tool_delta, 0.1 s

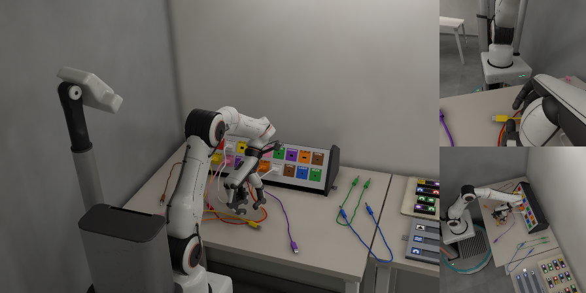R 27 1134 1514, 20 91 -37, -88 0 -48, 13, tips 25 42 154, 24 91 156, 9 61 105, -14 57 93, -30 55 85. Base. Camera 1178, -3 50 87, 100 7 0

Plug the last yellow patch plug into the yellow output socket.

R506502509513499491499t500500501i500500500m500500500r500500500l500500500 B500500500
